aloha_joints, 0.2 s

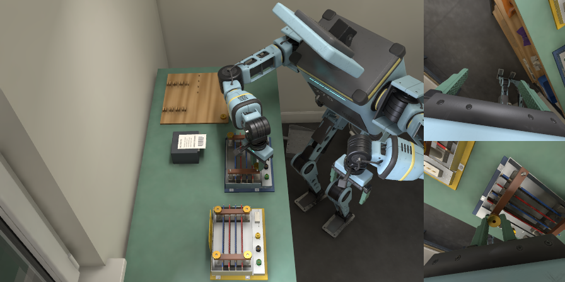R joints 118 12 -82 83 87 -98 68, 528 -10 110, -1 0 -100, 5 -100 0, 26. L joints 141 65 -92 118 106 -101 54, 429 317 201, -1 -1 -100, 0 -100 1, 110. Torso joints 358. Base. Camera 1243 714 1445, -38 -53 -76, -76 64 -7
[2.458, 1.141, -1.604, 2.053, 1.846, -1.756, 0.937, 1.00, 2.066, 0.202, -1.428, 1.456, 1.525, -1.703, 1.195, 0.24, 0.358, 0.000, 0.000, 0.000]

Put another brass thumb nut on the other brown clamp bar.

[2.458, 1.141, -1.604, 2.053, 1.846, -1.756, 0.937, 1.00, 2.059, 0.206, -1.431, 1.462, 1.518, -1.697, 1.197, 0.00, 0.358, 0.000, 0.000, 0.000]
